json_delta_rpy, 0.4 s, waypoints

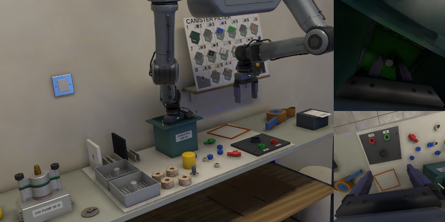R 195 -230 238, 0 0 -100, 0 100 0, 94. L 382 57 64, 0 1 -100, -27 96 1, 38. Base. Camera -977 865 651, 84 -48 -27, -52 -85 -9

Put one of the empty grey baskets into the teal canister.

{"right": {"position": {"x": 0.1, "y": -0.1, "z": -0.1}}, "left": {"position": {"x": -0.2, "y": 0.5, "z": 102.1}, "rotation": {"roll": 0.0, "pitch": -0.1, "yaw": 0.0}}, "base": {"forward": -0.1, "left": 0.0, "turn_left": 0.0}}
